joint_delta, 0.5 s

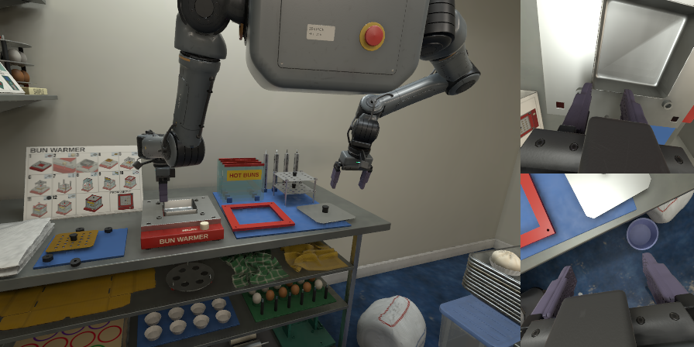R joints 74 56 -119 136 -55 -55 157, 296 -225 217, 34 1 -94, 0 -100 -1, 94. L joints 15 9 32 71 -52 -92 -57, 456 441 109, -4 -1 -100, -97 -25 4, 42. Torso joints 674. Base. Camera -614 198 482, 96 -12 -25, -11 -99 5

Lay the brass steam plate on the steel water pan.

L450570651476429546414500 B500500500
